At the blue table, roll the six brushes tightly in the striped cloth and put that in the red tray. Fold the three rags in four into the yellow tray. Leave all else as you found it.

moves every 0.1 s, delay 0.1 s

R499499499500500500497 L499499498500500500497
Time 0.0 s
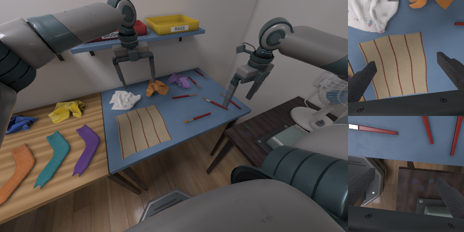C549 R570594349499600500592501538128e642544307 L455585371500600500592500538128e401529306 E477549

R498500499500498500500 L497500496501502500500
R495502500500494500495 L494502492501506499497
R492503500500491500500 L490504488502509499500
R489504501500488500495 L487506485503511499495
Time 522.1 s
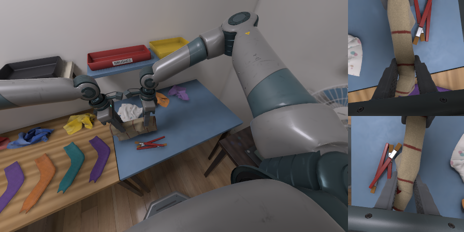C549 R457630344477597492466499594031e549530359 L430630334513599505534500406031e359539278 E477549

R512524468498500499500 L512524468498500500500e497514499
R513522467496500498500 L512522468496500499500e500514501
R513520466494500497500 L512520467493500498500e498515500
R513518466492499497500 L512518467491500497500e498516500
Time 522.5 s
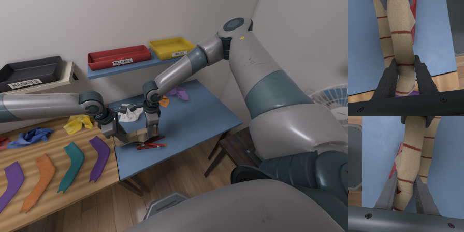C549 R462639333478597490466502594031e548533360 L434639323514599502534497406031e358544277 E477549

R512516467490499496500 L512516467490500496500e500515501
R512514469489499496500 L512515468489499496500
R511510471488500496500 L511511471488499496500
R511507473488500496500 L510507473488500496500
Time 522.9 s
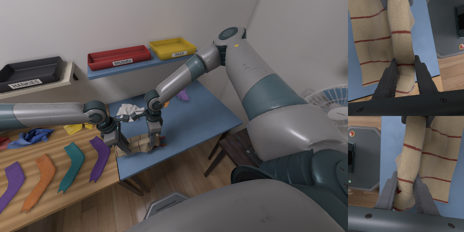C549 R466645322483596478466515593031e547539361 L438646312519598490534484407031e358549277 E477549

R510505474487500496500 L509505475488500496500
R509504477487499496500 L509504477488500496500
R507504481489499496500 L507504481489500496500
R505505487492500497500 L505505486492499497500
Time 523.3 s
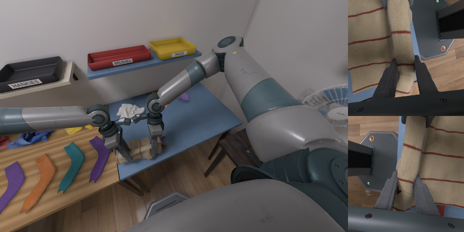C549 R469648313488592463468531589031e548546361 L441648303524594476532469411031e358554278 E477549

R503508492498500499500 L503508493497499499500
R501510498502500501500 L501510498502500501500
R500513502507499503506e494496500 L499513502507500503500
R499515504511499504500e489495499 L498516504511500505500
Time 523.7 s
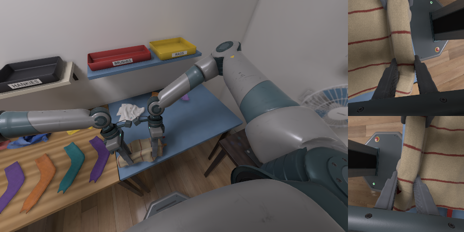C549 R470651311489591461468534589030e548550361 L442651301525593473532465412031e358558278 E477549

R498517506514500505500e488494499 L497517506514500506500e502499502
R498517507515500506500 L497517507515500506500
R498516507516500506500 L497516508516500506500
R499515506515500505500 L498515507515500505500
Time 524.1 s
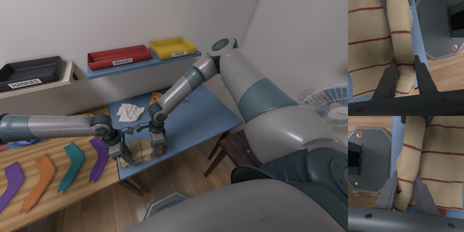C549 R469657314483596476466517593030e545548361 L441657304519598489533483407031e358557278 E477549

R498512505513500505500 L498512506513499505500
R498509504510499504500 L498509504510499503500
R499505502 L499505503506499502500
R500502501503500501500
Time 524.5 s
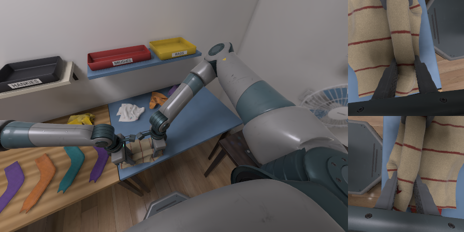C549 R468662316478597491466501594030e542551361 L440662306514599503534498406031e358560278 E477549

L500500500501500501500
R501499499
L501499499
hold
